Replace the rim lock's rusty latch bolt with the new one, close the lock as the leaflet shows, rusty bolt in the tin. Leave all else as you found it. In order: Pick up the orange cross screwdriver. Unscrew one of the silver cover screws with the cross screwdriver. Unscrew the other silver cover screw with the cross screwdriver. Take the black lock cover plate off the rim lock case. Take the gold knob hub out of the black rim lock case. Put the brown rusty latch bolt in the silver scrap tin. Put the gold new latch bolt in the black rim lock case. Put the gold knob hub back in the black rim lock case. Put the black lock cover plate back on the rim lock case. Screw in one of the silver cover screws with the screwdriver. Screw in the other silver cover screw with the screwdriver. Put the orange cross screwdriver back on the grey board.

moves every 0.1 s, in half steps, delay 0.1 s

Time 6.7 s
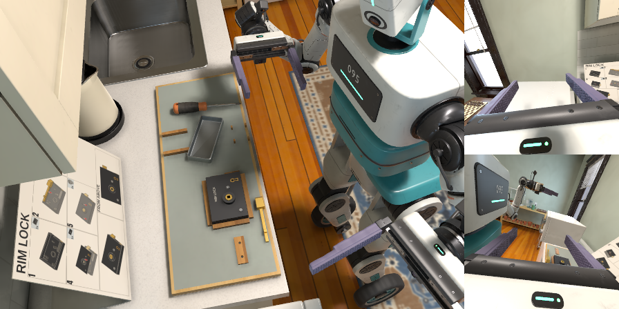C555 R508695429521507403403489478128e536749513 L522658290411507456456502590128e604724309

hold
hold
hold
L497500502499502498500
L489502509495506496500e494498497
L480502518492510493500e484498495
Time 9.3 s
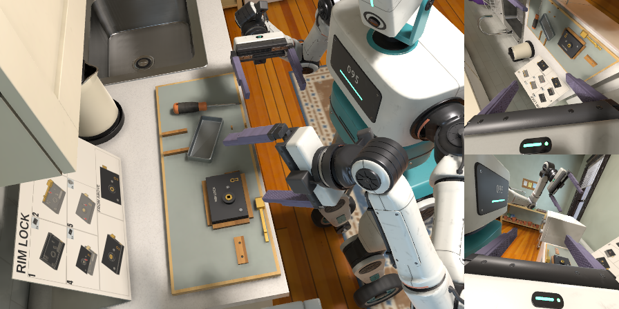C555 R508695429521507403403489478128e536749513 L491670360435563542541576449128e567684298

Re496504500 L518518520459548500500e499446498
L516516512463544500500e503448501
Re504496500 L516512505468540500500e504454500
L516510500472536500500e505458502
L515508498477534499500e508458502
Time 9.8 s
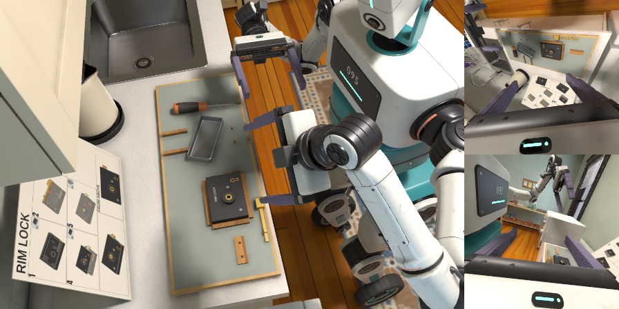C555 R508695429521507403403489478128e536749513 L496674364453579540510550414128e567670298

L514506497481530499500e508466502
L511504496486524499500e506472503
L510504494487520498500e506474503
L509502495488516500500e504482503
L505500497493512499500e505484502
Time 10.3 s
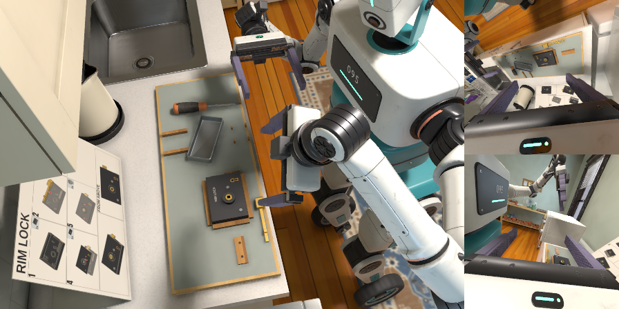C555 R508695429521507403403489478128e536749513 L500676363463585537488535407128e569663298

L503500498496508500500
hold
hold
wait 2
R501500497
R502500495503498498500
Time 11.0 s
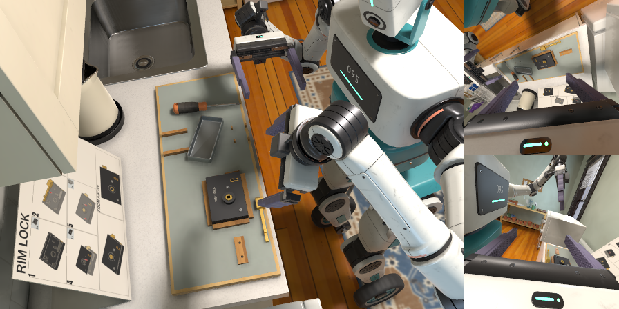C555 R508695429521507403403489478128e536749513 L500675363465586536484532407128e570661299

R504500491505494497500
R507500487507492496500e469492499
R509502483511492496500e462490498
R511504482516492496500e454484501
R510506481518492495500e448480502
